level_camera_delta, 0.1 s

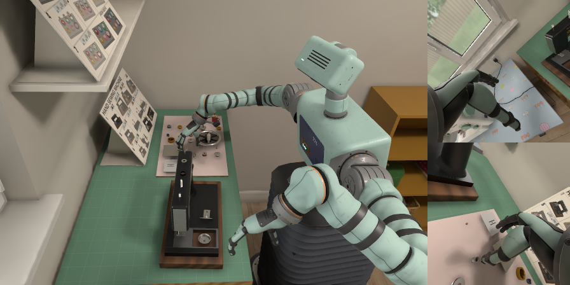R -77 880 1168, 2 100 -1, -90 1 -44, 61, tips 12 2 105, 20 76 106, 5 76 106. L 108 623 474, 0 100 0, 98 0 18, 81, tips 13 10 103, 18 -89 104, 3 -90 105. Base. Camera 966, 2 59 81, 100 -3 0

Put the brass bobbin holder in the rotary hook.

R476507537502519501501t500500500i500500500m500500500 L500500500 B500500500
